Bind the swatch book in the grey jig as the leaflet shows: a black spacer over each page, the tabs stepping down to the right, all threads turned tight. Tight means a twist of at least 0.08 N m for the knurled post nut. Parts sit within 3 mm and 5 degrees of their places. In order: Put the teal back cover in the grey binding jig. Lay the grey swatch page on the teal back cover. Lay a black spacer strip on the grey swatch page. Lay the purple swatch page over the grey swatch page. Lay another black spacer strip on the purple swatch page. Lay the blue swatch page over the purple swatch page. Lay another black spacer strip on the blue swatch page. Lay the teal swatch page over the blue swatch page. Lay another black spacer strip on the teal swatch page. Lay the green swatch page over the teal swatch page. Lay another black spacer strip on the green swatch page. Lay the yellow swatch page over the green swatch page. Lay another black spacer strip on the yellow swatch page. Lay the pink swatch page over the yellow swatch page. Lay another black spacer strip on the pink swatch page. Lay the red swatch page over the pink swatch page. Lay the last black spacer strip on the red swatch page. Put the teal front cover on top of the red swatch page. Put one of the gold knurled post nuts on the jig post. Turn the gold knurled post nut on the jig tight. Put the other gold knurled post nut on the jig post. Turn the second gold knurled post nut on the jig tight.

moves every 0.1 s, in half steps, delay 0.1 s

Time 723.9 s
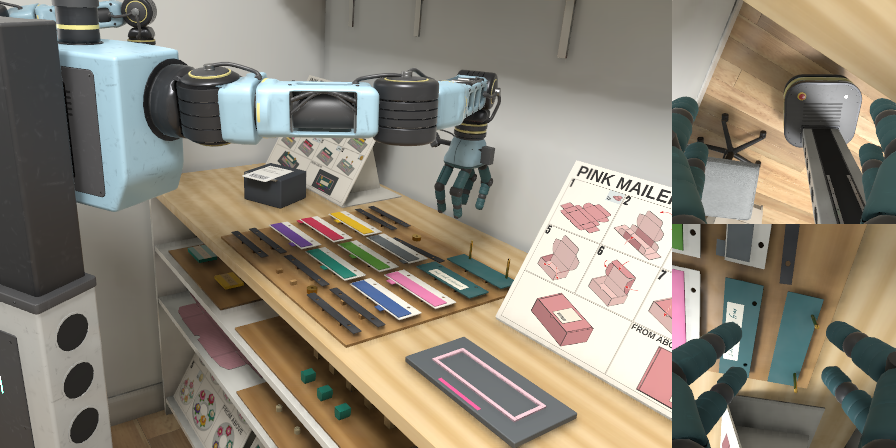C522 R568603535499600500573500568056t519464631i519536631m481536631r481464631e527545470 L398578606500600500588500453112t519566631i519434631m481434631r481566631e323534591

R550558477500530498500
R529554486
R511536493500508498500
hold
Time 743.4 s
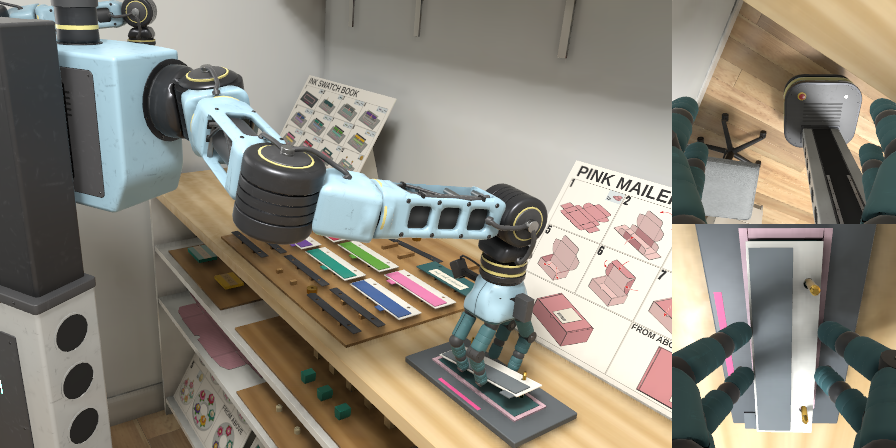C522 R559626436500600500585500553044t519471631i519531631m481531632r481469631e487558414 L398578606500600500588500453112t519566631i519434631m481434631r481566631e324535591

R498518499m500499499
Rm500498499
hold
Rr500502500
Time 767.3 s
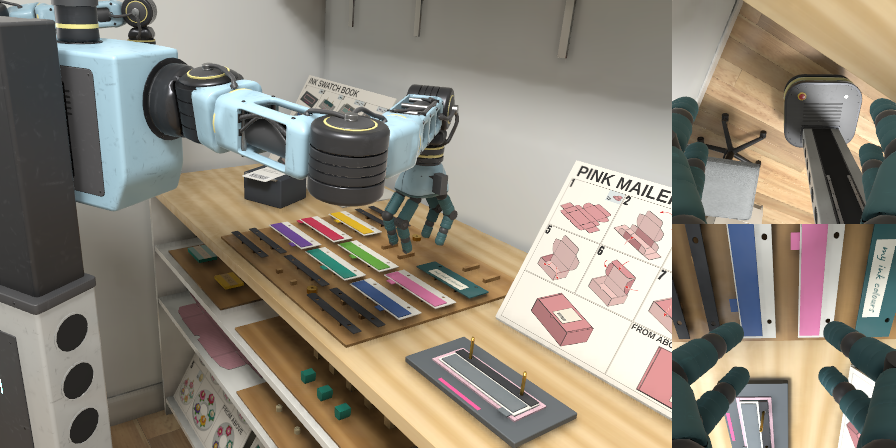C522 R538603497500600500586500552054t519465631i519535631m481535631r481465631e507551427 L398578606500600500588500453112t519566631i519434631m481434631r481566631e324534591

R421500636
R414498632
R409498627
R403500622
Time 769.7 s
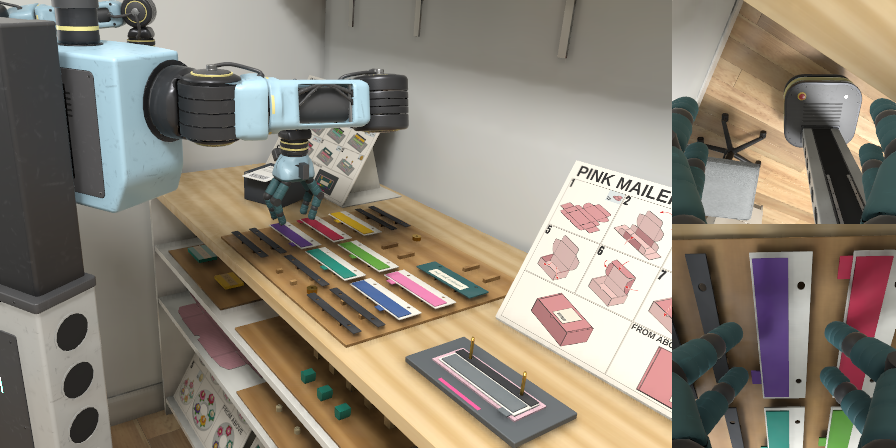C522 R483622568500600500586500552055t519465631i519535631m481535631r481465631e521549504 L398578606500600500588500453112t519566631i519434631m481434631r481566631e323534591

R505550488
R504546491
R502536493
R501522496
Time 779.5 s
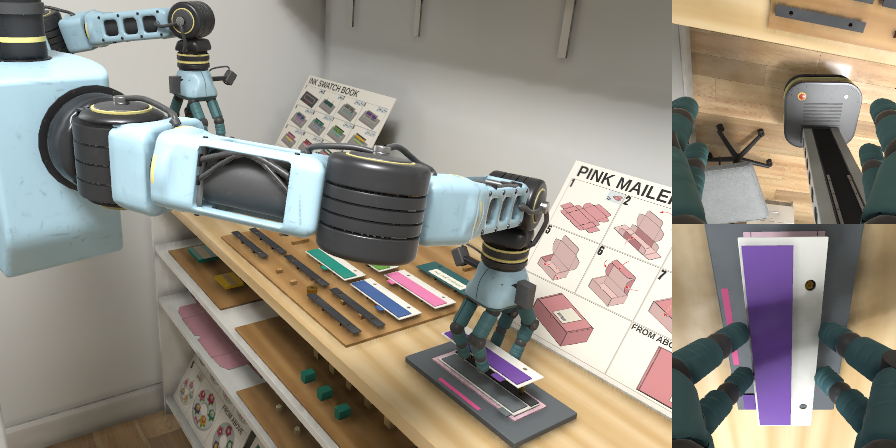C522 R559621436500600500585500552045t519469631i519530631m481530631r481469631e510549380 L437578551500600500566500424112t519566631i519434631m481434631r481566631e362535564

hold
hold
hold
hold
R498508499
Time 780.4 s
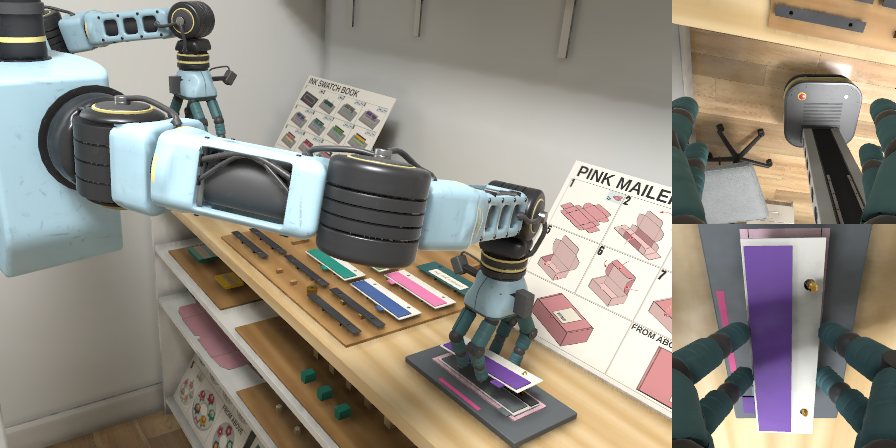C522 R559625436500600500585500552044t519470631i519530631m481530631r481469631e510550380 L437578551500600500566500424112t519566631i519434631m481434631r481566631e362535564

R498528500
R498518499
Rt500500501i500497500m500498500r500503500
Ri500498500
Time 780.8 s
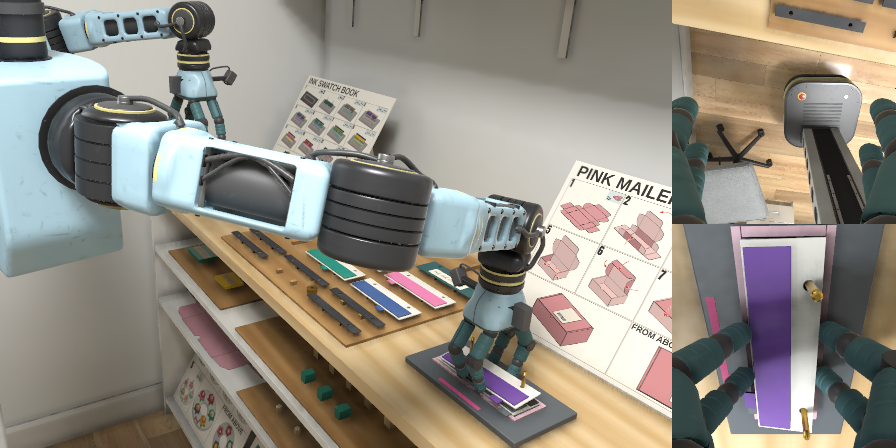C522 R559629436500600500585500552043t519471631i519530630m481530631r481470631e510552381 L437578551500600500566500424112t519566631i519434631m481434631r481566631e362535564

Rm500499500r500501500
Ri500499500
Rt500499499r500499500
Ri500500501m500500499
Rt500499500i500499500m500499500
R498496500i500501500m500501500
R498494500t500497500i500503499m500503500r500497500
R498490500t500495500i500505499m500505500r500495500
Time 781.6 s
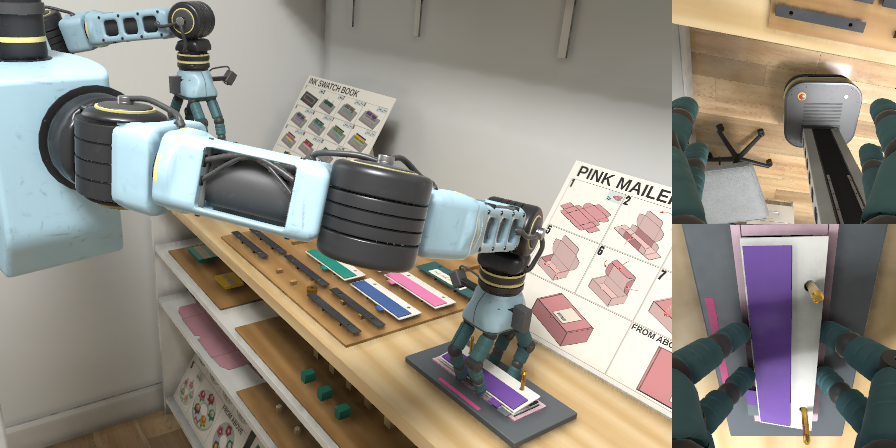C522 R559630436500600500585500552045t519469631i519531631m481531631r481470631e510552381 L437578551500600500566500424112t519566631i519434631m481434631r481566631e362535564

R498476499t500495500i500505500m500505500
R498458499i500503500m500503500
R495426503t500499500i500501501r500498500e498478490
R486402510e498470486
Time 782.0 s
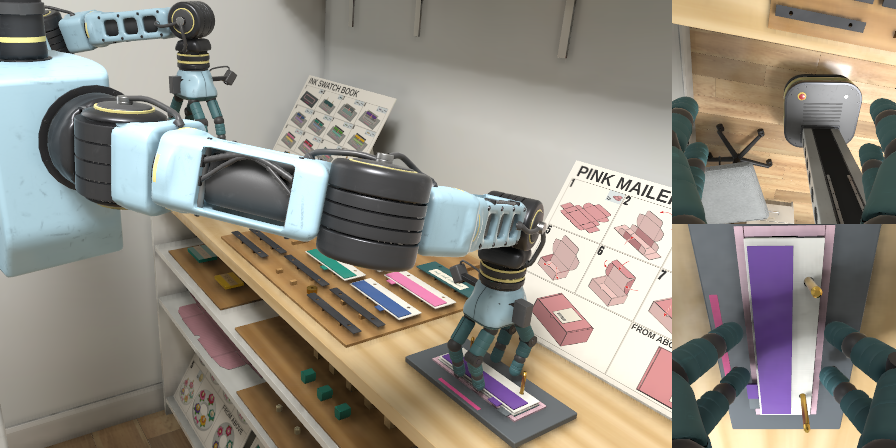C522 R559627436500600500585500552055t519465631i519535631m481535631r481466631e510551380 L437578551500600500566500424112t519566631i519434631m481434631r481566631e362535564

R466390529
R440396548
R419414569
R403436581
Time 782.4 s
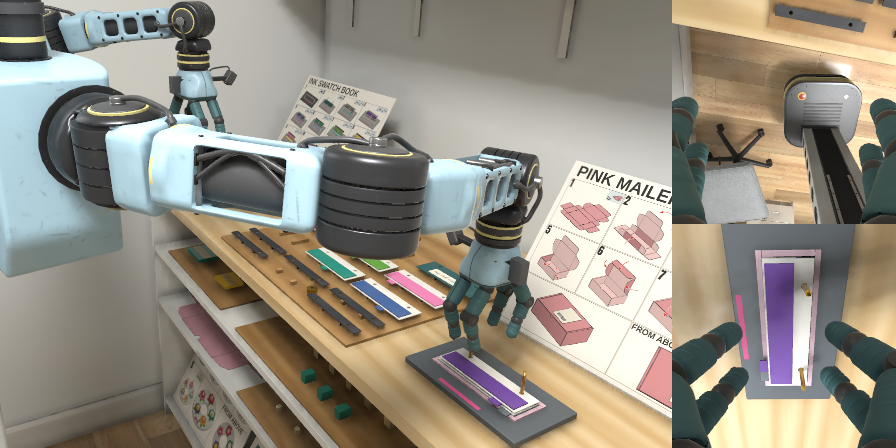C522 R555612439500600500585500552055t519464631i519536631m481535631r481465631e509547378 L437578551500600500566500424112t519566631i519434631m481434631r481566631e362535564

R393458592
R388476595
R385488598e520490553
R382496596e520490561
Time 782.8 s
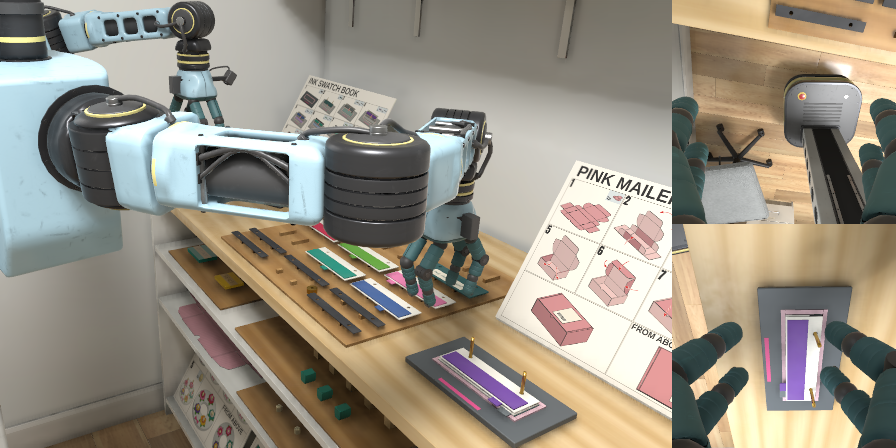C522 R540604452501600500585500552055t519464631i519535631m481535631r481465631e511545382 L437578551500600500566500424112t519566631i519434631m481434631r481566631e362535564

R382500596e520490569
R382508596e519492582
R384518596
R390532593
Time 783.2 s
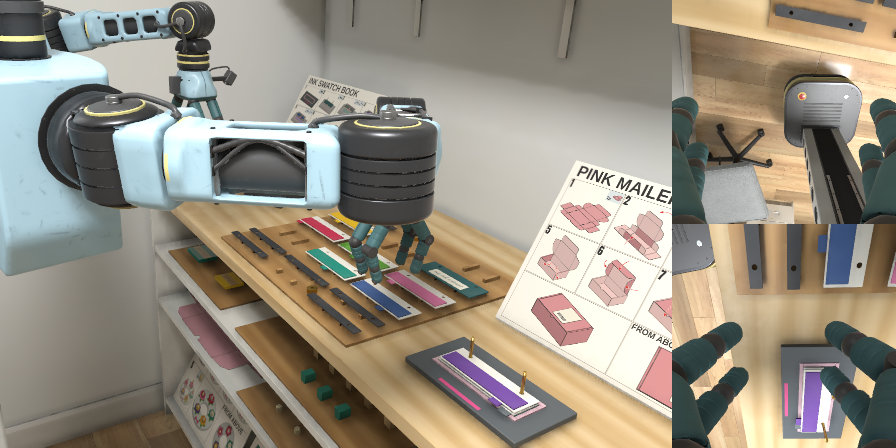C522 R523603467500600499585500552055t519464631i519535631m481535631r481465631e514543392 L437578551500600500566500424112t519566631i519434631m481434631r481566631e362534564

R401552581
R416568567
R444572546
R467564525
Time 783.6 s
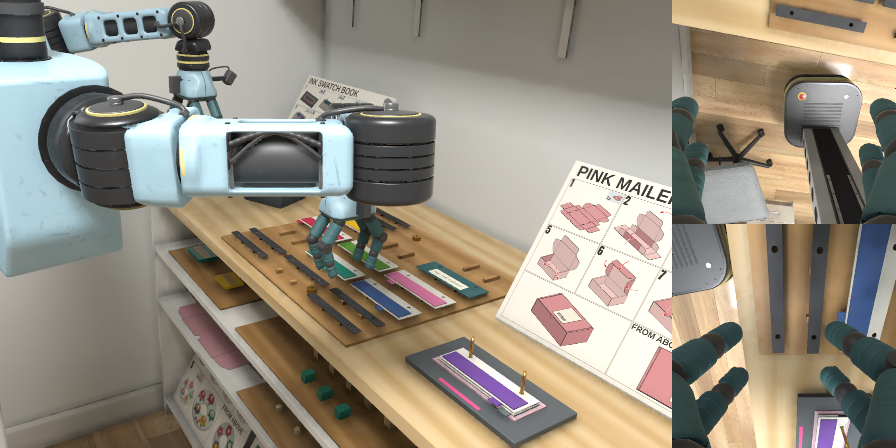C522 R508610481500600499585500552055t519464631i519535631m481535631r481465631e515545406 L437578551500600500566500424112t519566631i519434631m481434631r481566631e362535564

R486542510
hold
hold
hold
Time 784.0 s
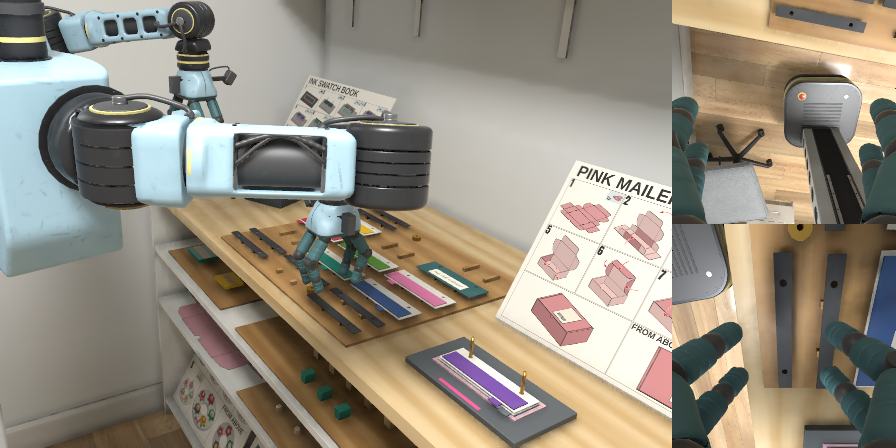C522 R504618484500600500585500552055t519464631i519535631m481535631r481465631e516548410 L437578551500600500566500424112t519566631i519434631m481434631r481566631e362535564

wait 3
R500500498
hold
hold
R501508496t500512500i500488500m500488500r500512500
R502518493
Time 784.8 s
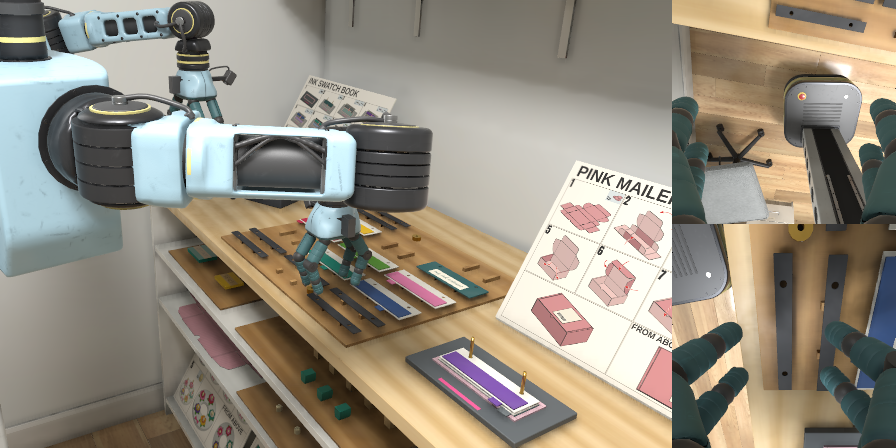C522 R504618484500600500585500552055t519464631i519535631m481535631r481465631e516549410 L437578551500600500566500424112t519566631i519434631m481434631r481566631e362535564

R502526491t500512500i500488500m500488500r500512500
R502528491t500504499i500494499m500494499r500505499
R502528491t500511497i500483495m500483495r500517495
R502530493t500503499i500494499m500495499r500505499
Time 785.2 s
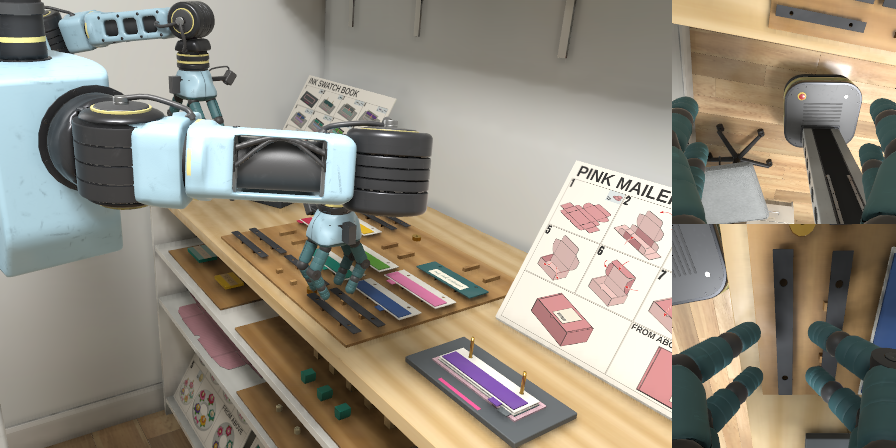C522 R504622483499600500585501552030t519477631i519523631m481523631r481477631e515550409 L437578551500600500566500424112t519566631i519434631m481434631r481566631e362535564

R502530493t500510497i500485495m500486496r500514496e499508504
R502530493t500497502i500505502m500505502r500495502e499508504
R502530493e499508504
R501530496r500492503e499510504
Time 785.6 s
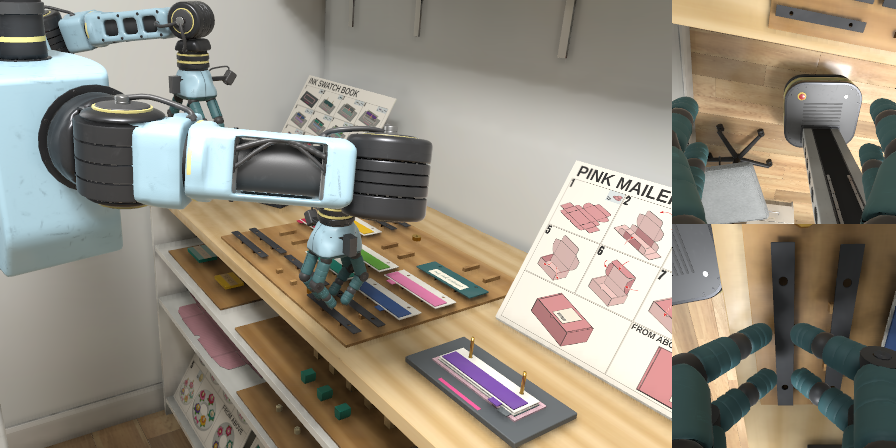C522 R505626482499600500585501552011t519485629i519512628m481513628r481487628e515552409 L437578551500600500566500424112t519566631i519434631m481434631r481566631e362534564

R499528496
R499524496
R500516498
Ri500501500
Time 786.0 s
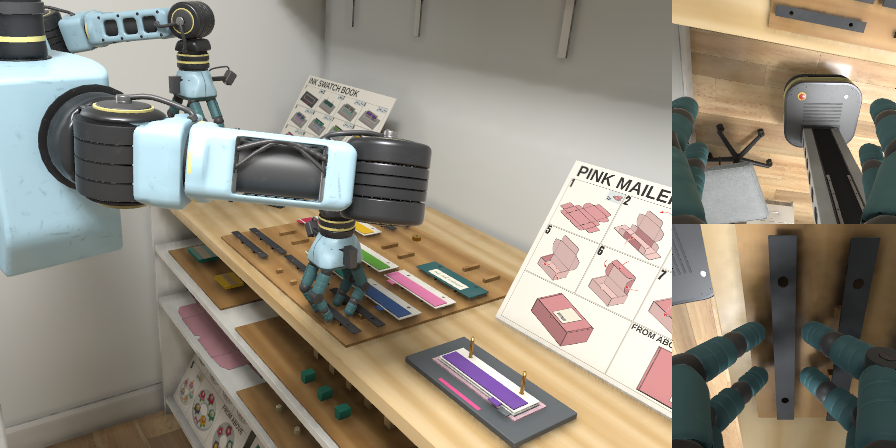C522 R505631482499600500585501552024t519480631i519520631m481520631r481480631e515553410 L437578551500600500566500424112t519566631i519434631m481434631r481566631e362534564

hold
hold
Rt500506500i500495500m500496500r500505500
hold
Rr500505500
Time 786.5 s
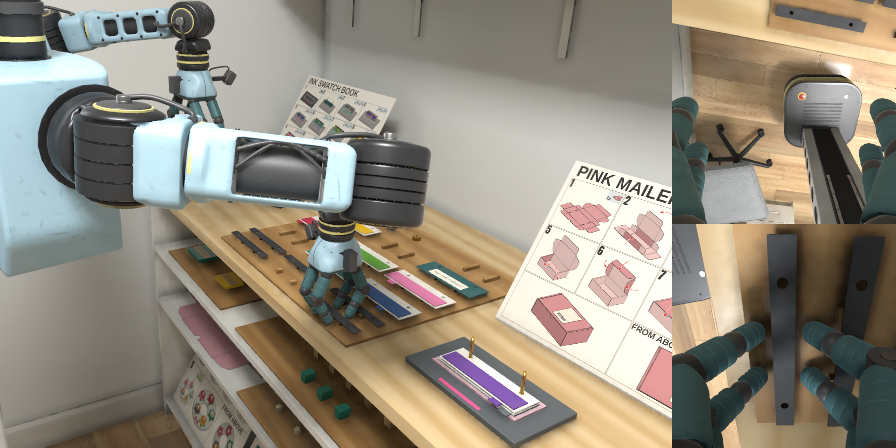C522 R505632482499600500585500552023t519480631i519520631m481520631r481480631e515553410 L437578551500600500566500424112t519566631i519434631m481434631r481566631e362534564

Ri500499500m500499500r500502500
Rt500504499i500495499m500495499r500505499
Rr500505498
R500498498
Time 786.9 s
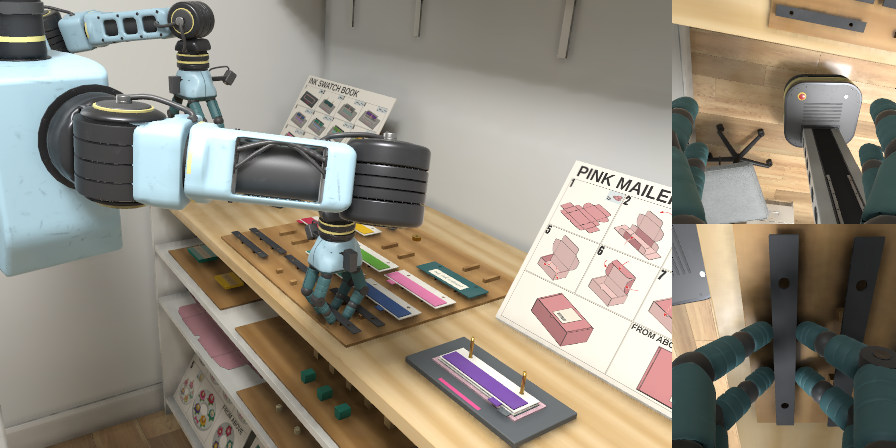C522 R505632482499600500585500552013t519486631i519515631m481515631r481485631e515553410 L437578551500600500566500424112t519566631i519434631m481434631r481566631e362534564

R500482498t500503499
R501458496r500503499
R508424490m500497499
R520394480
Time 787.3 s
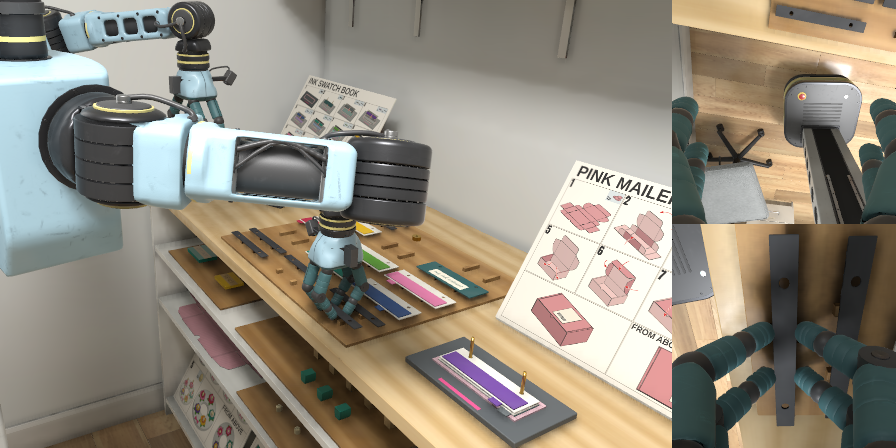C522 R505629482500600500585500552013t519486631i519515631m481515631r481486630e515553409 L437578551500600500566500424112t519566631i519434631m481434631r481566631e362534564

R540382463
R561382447e496454435
R583400429e491462426
R598420417e487474417
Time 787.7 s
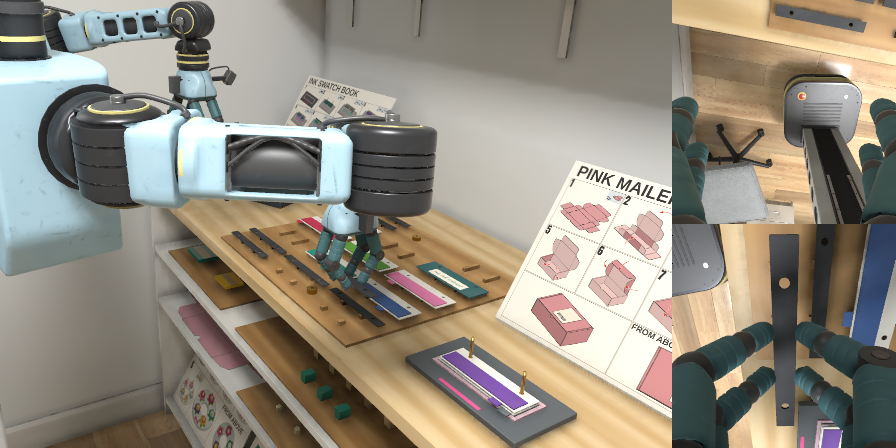C522 R512612477500600500585500552013t519486631i519515631m481515631r481486631e515547402 L437578551500600500566500424112t519566631i519434631m481434631r481566631e362534564

R610448406e483490418
R617470400e481494424
R621488399
R622498398
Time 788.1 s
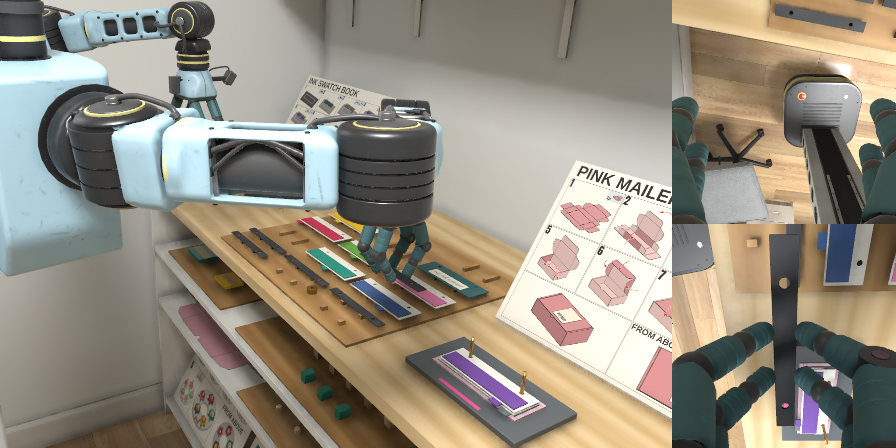C522 R528603463499600501585500552013t519486631i519515631m481515631r481486631e513544389 L437578551500600500566500424112t519566631i519434631m481434631r481566631e362534564

R620512397
R619524399
R610546406
R598564415
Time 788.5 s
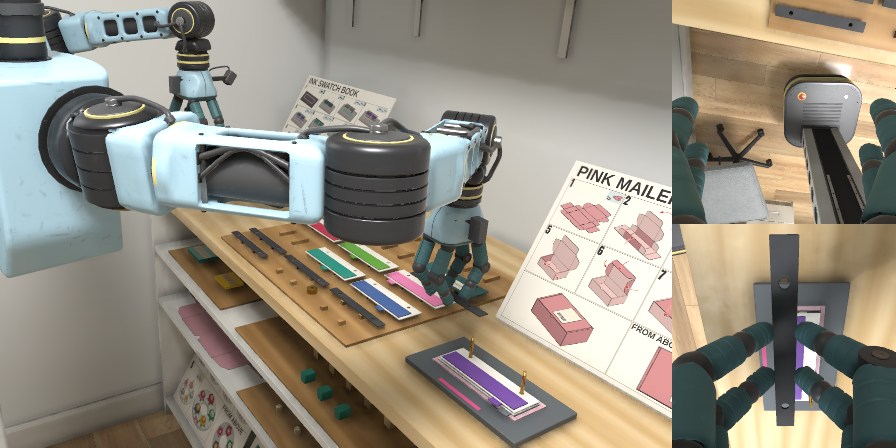C522 R547605448499600500585501552013t519486631i519515631m481515631r481486630e510545381 L437578551500600500566500424112t519566631i519434631m481434631r481566631e362535564

R572574436
R545572459
R521558478
R508542490
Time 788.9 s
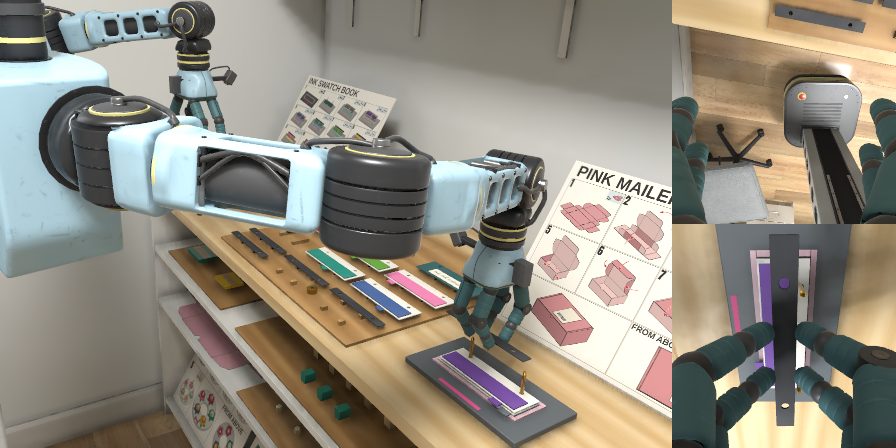C522 R558616438499600500585501552013t519486631i519515631m481515631r481486631e510548380 L437578551500600500566500424112t519566631i519434631m481434631r481566631e362535564

R501524496
hold
R498504500
hold
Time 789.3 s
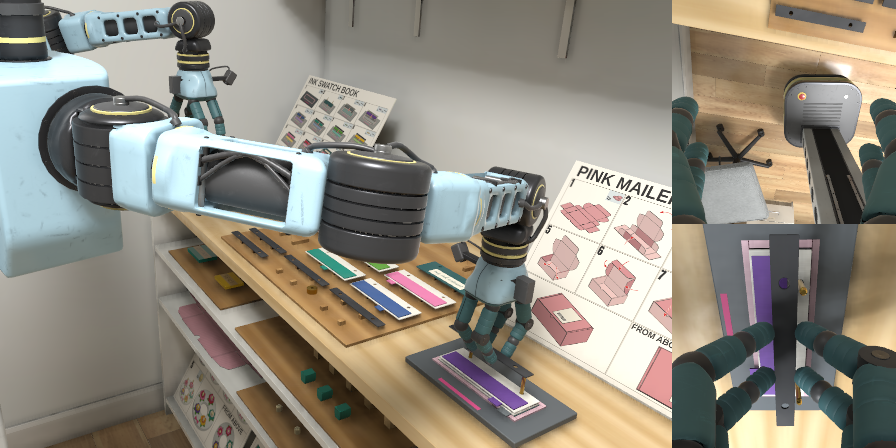C522 R559620437500600500585500552013t519486631i519515631m481515631r481486631e510549380 L437578551500600500566500424112t519566631i519434631m481434631r481566631e362535564

hold
hold
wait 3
R496498501i500495498m500496499r500502500
hold
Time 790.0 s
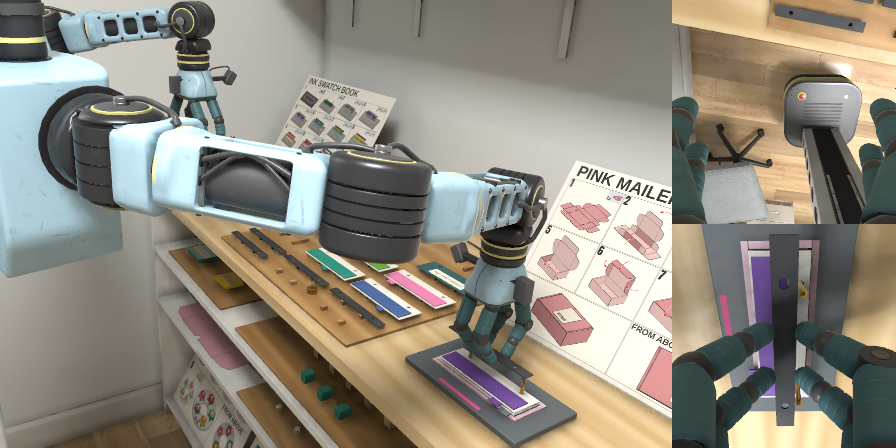C522 R559620438500600500585500552013t519486631i519515631m481515631r481486631e510549381 L437578551500600500566500424112t519566631i519434631m481434631r481566631e362535564

hold
hold
R506498499t500502499i500496499m500498499r500503499
R514498498500498500500i500497499
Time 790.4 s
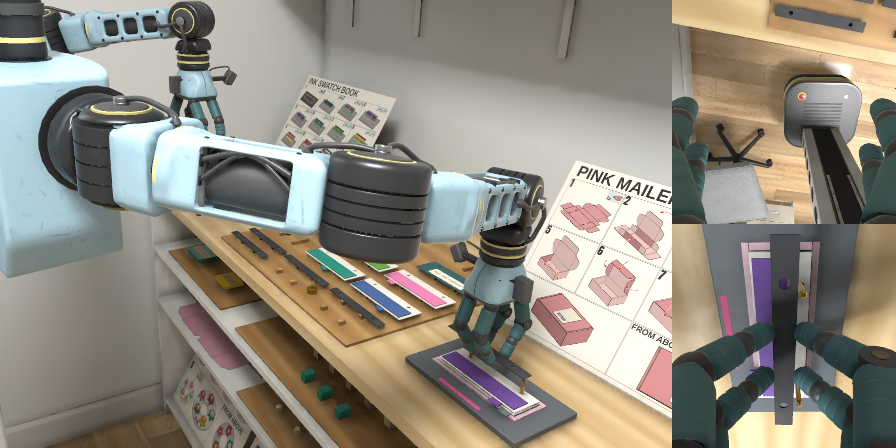C522 R559620438500600500585500552012t519486631i519515631m481515631r481485631e510549381 L437578551500600500566500424112t519566631i519434631m481434631r481566631e362535564

R518498497
R518498499i500496498m500497499
R514498498500498500500t500503499i500495498r500504499
R508500500
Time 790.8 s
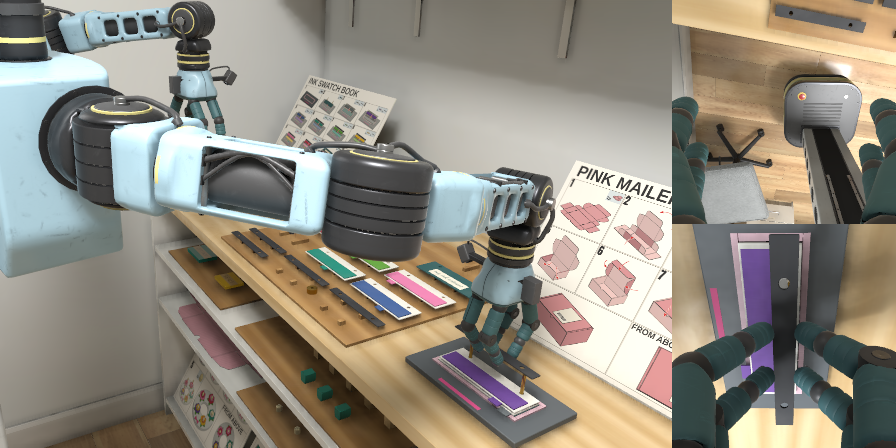C522 R562620438500600500585501553013t519486631i519515631m481515630r481485631e511550382 L437578551500600500566500424112t519566631i519434631m481434631r481566631e362535564

hold
R500502500m500496499
R498502499
R498504499
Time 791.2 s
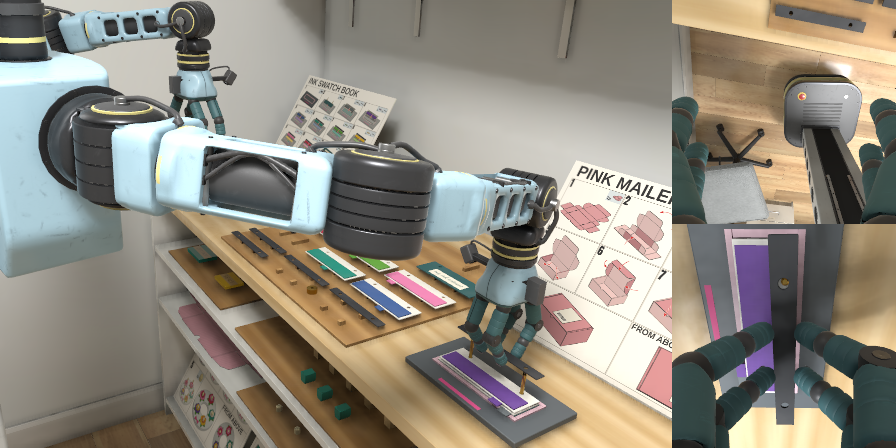C522 R563621438499600500585501553012t519486631i519515630m481515630r481486631e511550383 L437578551500600500566500424112t519566631i519434631m481434631r481566631e362535564

R498506499
R498508500
Re504494507
hold
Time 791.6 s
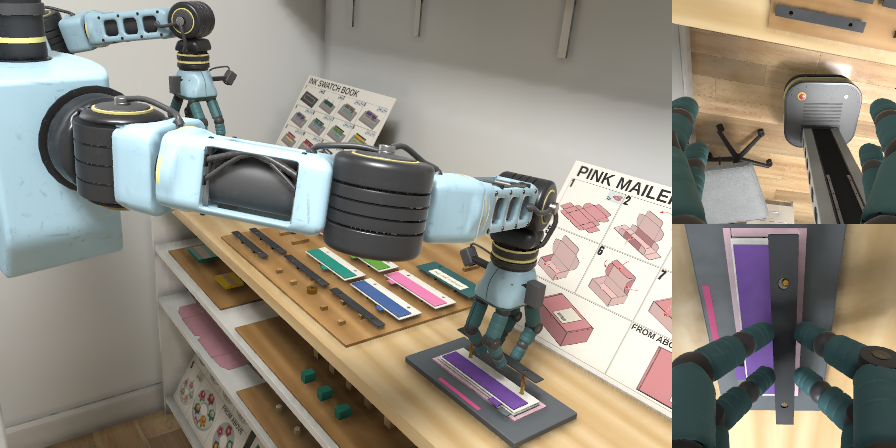C522 R563622438499600500585501553012t519486631i519515630m481515631r481486631e511550383 L437578551500600500566500424112t519566631i519434631m481434631r481566631e362535564

hold
R498498499
hold
hold
R498510499
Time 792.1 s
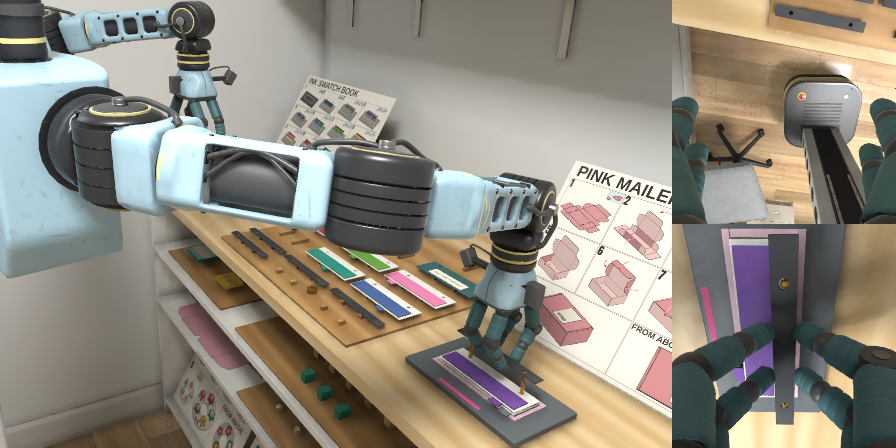C522 R563622438500600500585500553012t519486631i519515630m481515631r481486631e511549384 L437578551500600500566500424112t519566631i519434631m481434631r481566631e362535564

R498520499
R498530499
R498530499
R498522499
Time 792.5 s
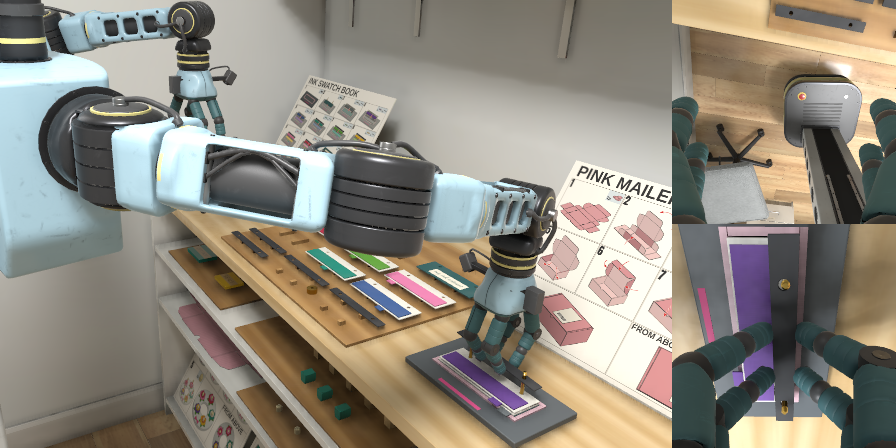C522 R563624438499600500585501553012t519486631i519515630m481515631r481486631e511550384 L437578551500600500566500424112t519566631i519434631m481434631r481566631e362535564

hold
hold
hold
hold
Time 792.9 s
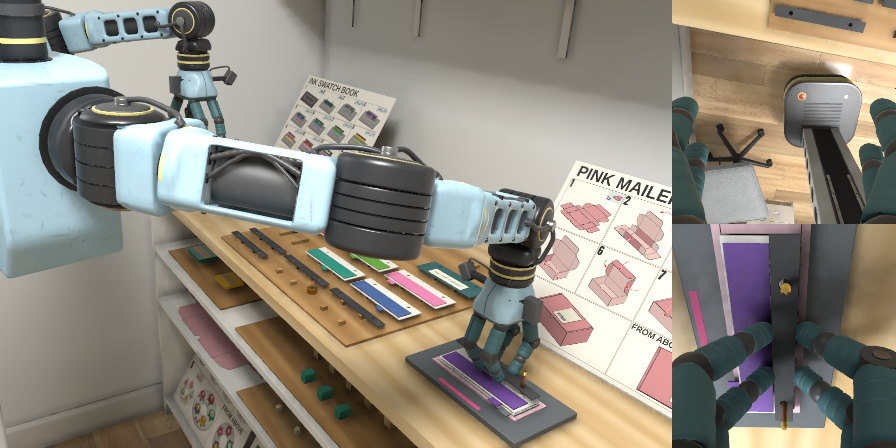C522 R563627437499600500585501553012t519486631i519515630m481515631r481485631e512551384 L437578551500600500566500424112t519566631i519434631m481434631r481566631e362535564

Rt500501500i500498500m500498500r500502499
R498496500t500499500i500499500m500499500r500499500
R498494500t500498500i500502500m500502500r500498500
R498490500t500496500i500504500m500504500r500496500
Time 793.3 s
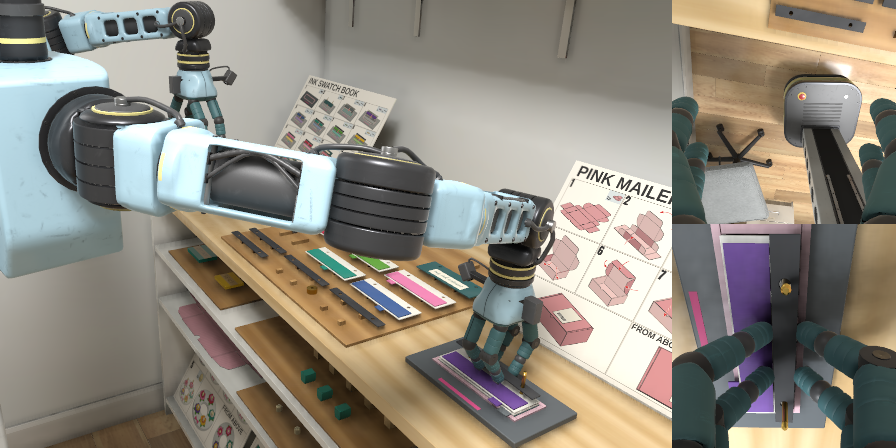C522 R563627437499600500585501553014t519485631i519515631m481515631r481485631e512551384 L437578551500600500566500424112t519566631i519434631m481434631r481566631e362535564

R498476500t500489500i500511500m500511500r500489500
R498458500t500481500i500519500m500519500r500481500
R493430506i500516500
R486408518t500490500
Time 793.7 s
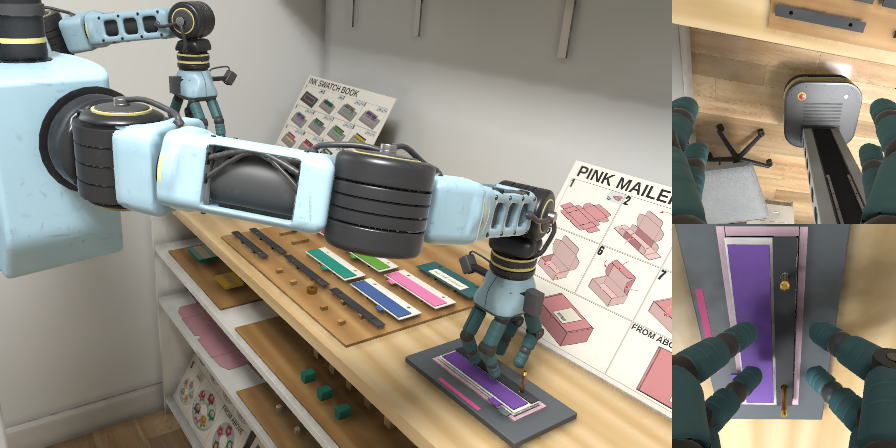C522 R562624438500600500585501553041t519471631i519528631m481528631r481472632e511550384 L437578551500600500566500424112t519566631i519434631m481434631r481566631e362535564

R472398542
R456404569
R442424594
R433442608e516478556
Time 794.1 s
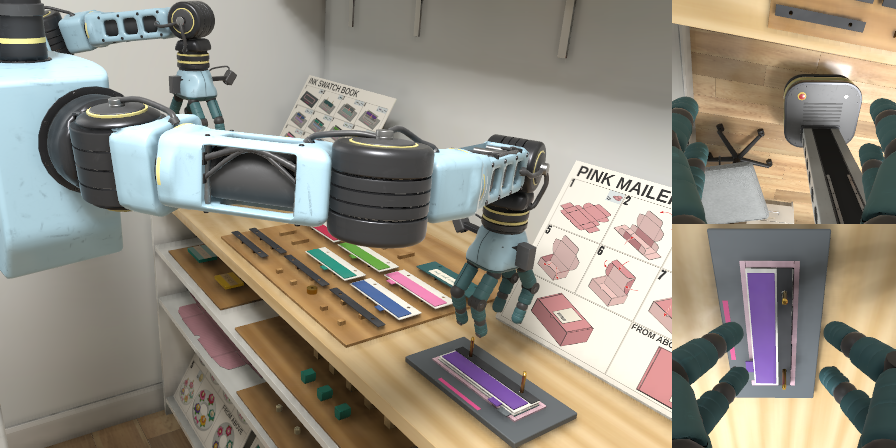C522 R559609444500600500585500553054t519465631i519535631m481535631r481465631e511547384 L437578550500600500566500424112t519566631i519434631m481434631r481566631e362535564

R427464618e517480566
R424478623500500500500
R422490623
R421496626
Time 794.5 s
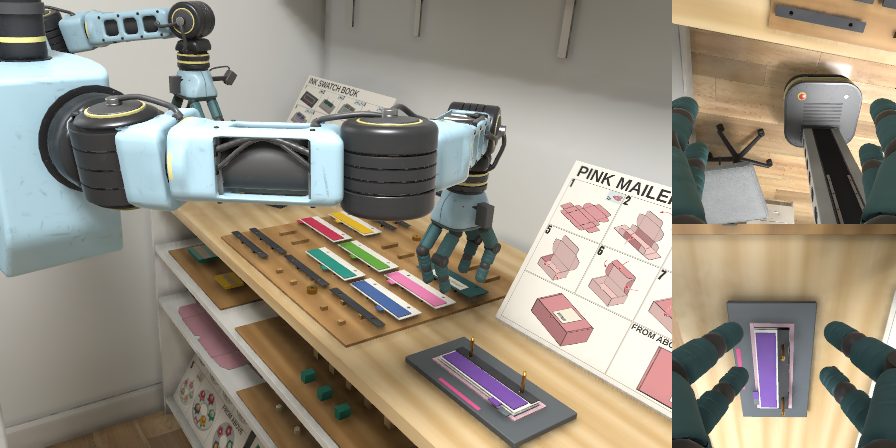C522 R548603463500600499585500553054t519465631i519535631m481535631r481465631e514544393 L437578551500600500566500424112t519566631i519434631m481434631r481566631e362534564

R420504624502502500500
R422514623e503502598
R424528621e497508602
R428546614e492516605
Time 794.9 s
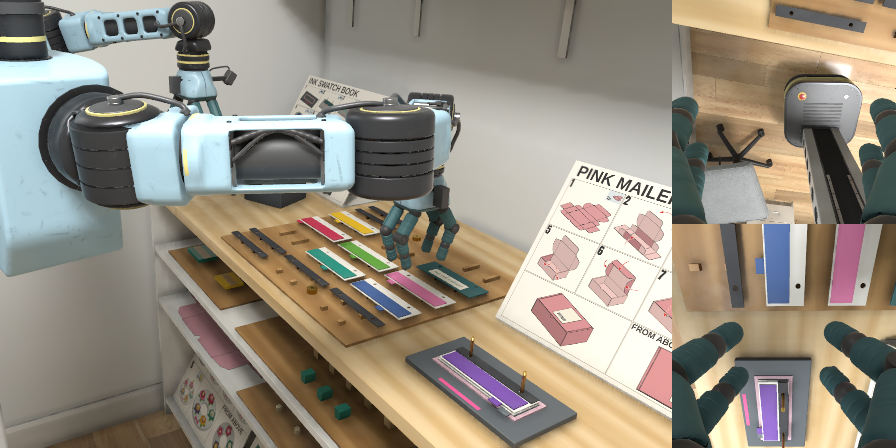C522 R536604482500600499585500553054t519465631i519535631m481535631r481465631e515544406 L437578551500600500566500424112t519566631i519434631m481434631r481566631e362534564

R438566597e489528594
R451582575e487534576
R469578547
R483568523
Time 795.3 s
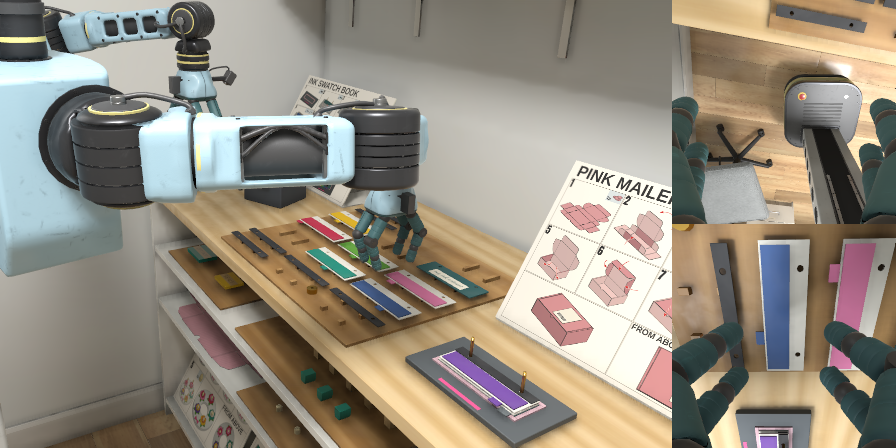C522 R527614497500600499585501552054t519465631i519535631m481535631r481465631e514546421 L437578551500600500566500424112t519566631i519434631m481434631r481566631e362535564

R494542508
hold
R500508498
hold
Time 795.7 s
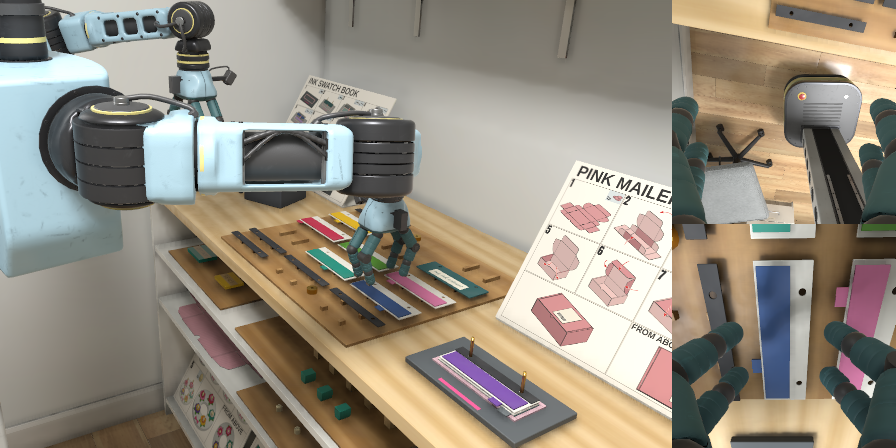C522 R526621499500600500585500552054t519465631i519535631m481535631r481465631e513550425 L437578551500600500566500424112t519566631i519434631m481434631r481566631e362535564

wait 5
R499500496
hold
hold
hold
R499512496
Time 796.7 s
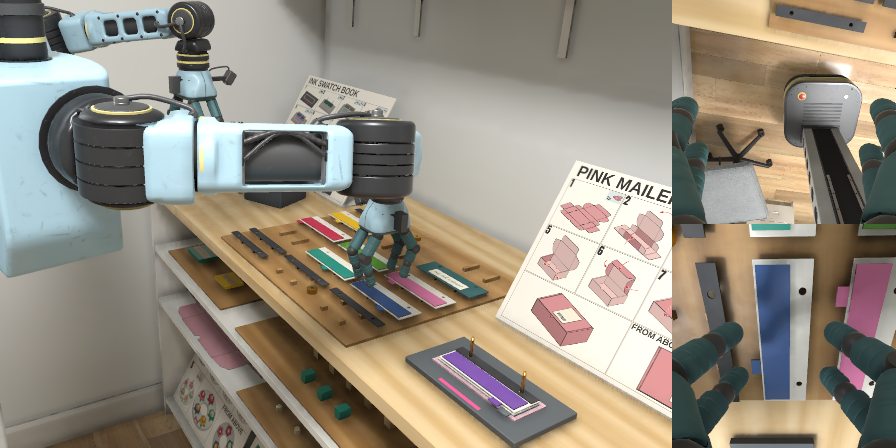C522 R526622499500600500585500552054t519465631i519535631m481535631r481465631e513550425 L437578551500600500566500424112t519566631i519434631m481434631r481566631e362535564

R499528496
R501544496
R501550496
R501546496
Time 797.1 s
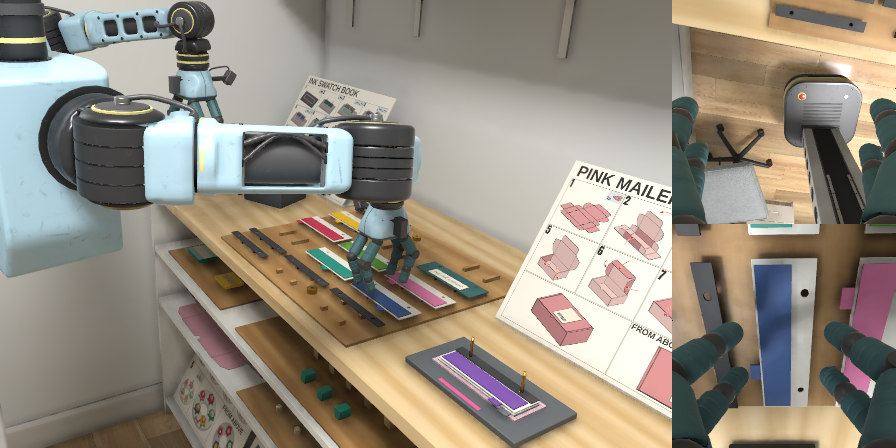C522 R526624499500600500585500552054t519465631i519535631m481535631r481465631e513552425 L437578551500600500566500424112t519566631i519434631m481434631r481566631e362535564

R499536496
R500522498
hold
hold
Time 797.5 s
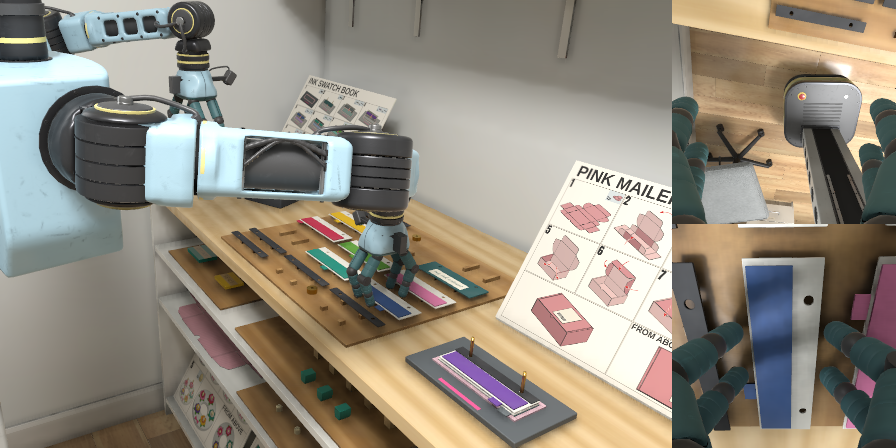C522 R526631498500600500585500552054t519465631i519535631m481535631r481465631e513555426 L437578551500600500566500424112t519566631i519434631m481434631r481566631e362535564

hold
hold
Rt500505500i500495500m500495500r500505500
Rt500503500
Rt500504500
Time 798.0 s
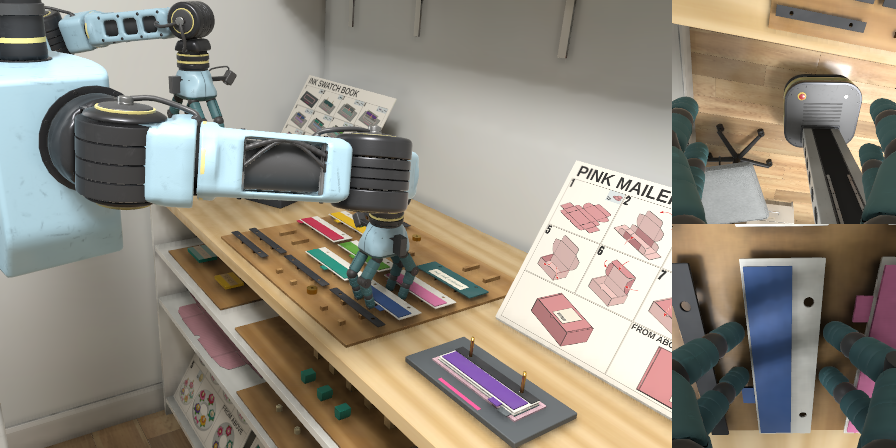C522 R526632499500600500585500552050t519467631i519533631m481533631r481466631e513555426 L437578551500600500566500424112t519566631i519434631m481434631r481566631e362535564

Rt500503499i500495499m500495499r500505499
Rt500504499i500495499m500495499r500505499
Ri500495499r500505499
R498496499m500495500r500505499
R497480497t500503500
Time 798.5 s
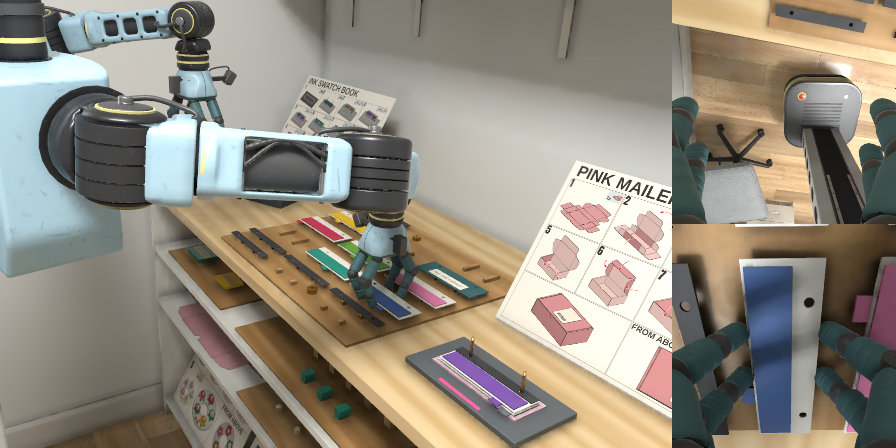C522 R526632499500600500585500552045t519469631i519530631m481530631r481469631e513555426 L437578551500600500566500424112t519566631i519434631m481434631r481566631e362535564

R499456494
R504422484e508462483
R511396470e512448466
R522382449
